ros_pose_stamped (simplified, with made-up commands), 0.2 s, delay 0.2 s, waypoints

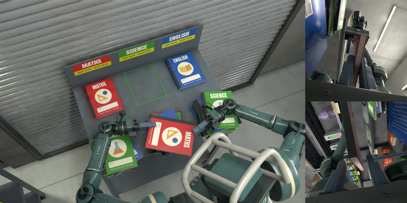R 348 -80 1049, -27 96 0, 0 0 -100, 40. L 444 76 1048, -27 -96 -1, -1 -1 100, 12. Base. Camera -15 287 2302, 41 -18 -90, -37 -93 2
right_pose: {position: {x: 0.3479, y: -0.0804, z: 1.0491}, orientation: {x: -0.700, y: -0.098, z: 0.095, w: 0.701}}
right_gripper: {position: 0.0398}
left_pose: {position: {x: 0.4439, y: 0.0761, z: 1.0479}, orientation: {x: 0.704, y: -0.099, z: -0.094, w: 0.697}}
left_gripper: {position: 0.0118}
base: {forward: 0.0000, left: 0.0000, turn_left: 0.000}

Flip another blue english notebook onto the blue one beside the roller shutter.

right_pose: {position: {x: 0.3675, y: -0.1032, z: 1.0476}, orientation: {x: -0.714, y: -0.003, z: 0.045, w: 0.699}}
right_gripper: {position: 0.0659}
left_pose: {position: {x: 0.4644, y: 0.1071, z: 1.0493}, orientation: {x: 0.694, y: -0.023, z: 0.007, w: 0.720}}
left_gripper: {position: 0.0000}
base: {forward: 0.0003, left: 0.0003, turn_left: 0.001}
